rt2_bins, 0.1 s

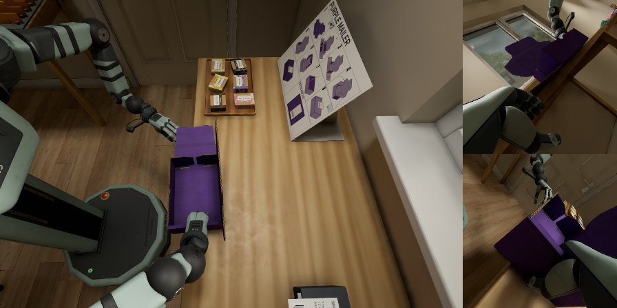R 510 -133 793, 2 3 -100, 6 100 3, 4, tips 11 28 104, 17 44 103, 4 47 103, -10 48 101. L 412 217 737, 54 -45 -71, -55 44 -71, 43, tips 12 -12 104, 18 -68 106, 3 -67 105, -11 -68 102. Base. Camera 599 -265 1476, 3 48 -88, 100 -7 0

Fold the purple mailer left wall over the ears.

0 128 128 128 128 128 128 253 128 128 128 128 128 128 128 128 128 128 128 128 132 125 132 128 128 128 107 128 126 128 128 129 128 128 130 128 128 130 128 128 128 128
